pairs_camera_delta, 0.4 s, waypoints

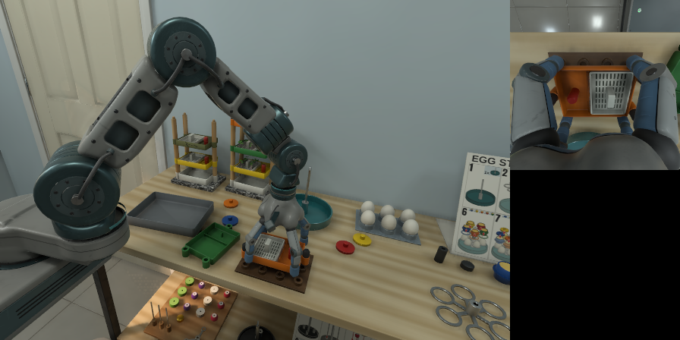R 59 201 700, -4 91 42, -42 -40 82, 142, tips 0 -80 158, 80 0 159, 0 80 159, -81 0 159. Base. Camera 529, 4 -91 -42

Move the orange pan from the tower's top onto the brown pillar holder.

position x=+0 y=+7 z=+3 grip=-15 thumb thumb_x=+0 thumb_y=+14 thumb_z=+2 index index_x=-24 index_y=+2 index_z=+3 middle middle_x=+0 middle_y=-24 middle_z=+3 ring ring_x=+25 ring_y=+2 ring_z=+3 | base forward=+0 left=+0 turn_left=+0.0
